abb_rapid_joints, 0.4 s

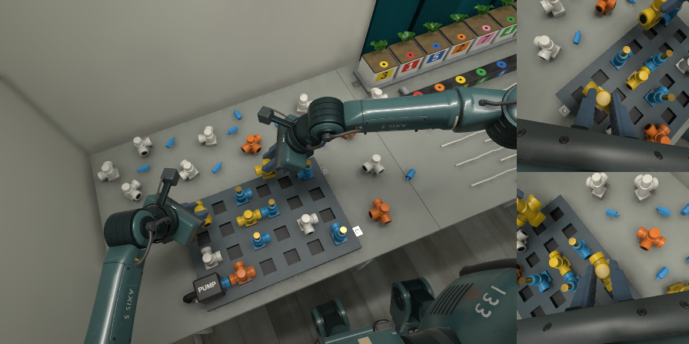R joints 94 -12 -101 62 -83 50 2, 489 236 132, 17 49 -85, 95 -32 0, 20. L joints 92 94 -97 108 -73 60 -39, 416 412 128, 36 -37 -85, -73 -68 -1, 20. Torso joints 378. Base. Camera 147 300 798, 44 -5 -90, -24 -97 -6
T_ROB_R: MoveAbsJ [93.8,-12.0,-100.5,62.0,-82.6,50.4,2.3], vmax, fine, tool0;
T_ROB_R: g_MoveTo 19.9;
T_ROB_L: MoveAbsJ [92.1,94.4,-96.8,107.9,-72.9,59.8,-39.2], vmax, fine, tool0;
T_ROB_L: g_MoveTo 20.0;
Set_torso [377.7];
Set_base [0.0,0.0,0.0];

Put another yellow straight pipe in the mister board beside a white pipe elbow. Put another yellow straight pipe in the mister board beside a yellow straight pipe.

T_ROB_R: MoveAbsJ [88.7,-15.2,-101.7,58.5,-83.1,48.3,-3.8], vmax, fine, tool0;
T_ROB_R: g_MoveTo 17.1;
T_ROB_L: MoveAbsJ [88.2,97.8,-100.3,105.5,-67.0,57.8,-56.1], vmax, fine, tool0;
T_ROB_L: g_MoveTo 17.1;
Set_base [-0.2,0.2,0.0];
